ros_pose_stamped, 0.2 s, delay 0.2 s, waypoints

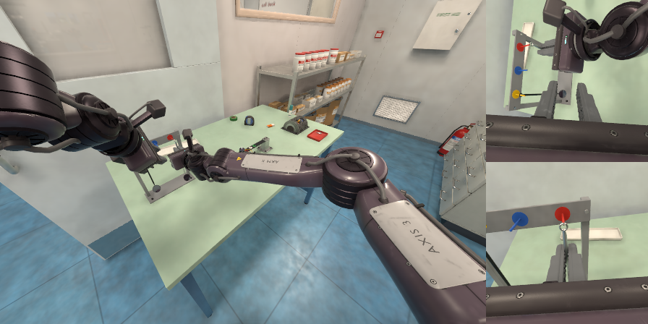R 637 293 1016, 69 69 -23, 70 -71 0, 3. L 473 257 1113, 66 5 -75, -57 -62 -54, 26. Base. Camera 141 9 1369, 78 5 -63, 7 -100 0
right_pose: {position: {x: 0.6374, y: 0.2930, z: 1.0155}, orientation: {x: -0.725, y: -0.297, z: -0.574, w: 0.237}}
right_gripper: {position: 0.0035}
left_pose: {position: {x: 0.4726, y: 0.2571, z: 1.1131}, orientation: {x: -0.846, y: 0.399, z: -0.308, w: 0.173}}
left_gripper: {position: 0.0257}
base: {forward: 0.0000, left: 0.0000, turn_left: 0.000}

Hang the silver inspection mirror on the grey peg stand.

right_pose: {position: {x: 0.6387, y: 0.2942, z: 1.0151}, orientation: {x: -0.725, y: -0.295, z: -0.574, w: 0.239}}
right_gripper: {position: 0.0004}
left_pose: {position: {x: 0.4723, y: 0.2565, z: 1.1131}, orientation: {x: -0.847, y: 0.399, z: -0.305, w: 0.173}}
base: {forward: 0.0002, left: -0.0002, turn_left: 0.000}
